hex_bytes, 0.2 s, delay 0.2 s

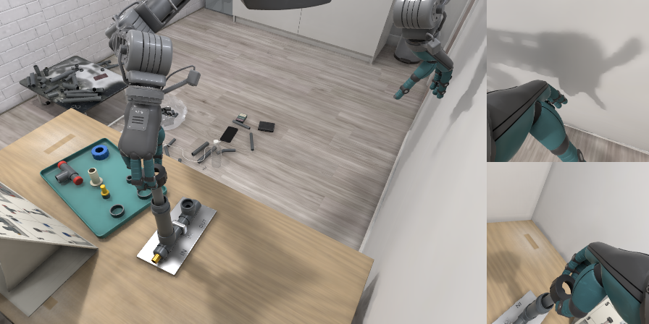R -153 492 445, 0 100 -2, -13 -2 -99, 39, tips 14 18 124, 24 72 125, 6 72 125, -10 43 56. L 449 450 695, -6 100 1, -97 -6 -23, 96, tips 15 12 123, 21 -106 124, 4 -106 125, -13 -107 122. Base. Camera 766, 3 71 70, 100 -5 0

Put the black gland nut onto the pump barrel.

7FE7FF842800800800BEE800800800800800800800800800800800800800800800800800800000800800800800800800800800800800800800800800800
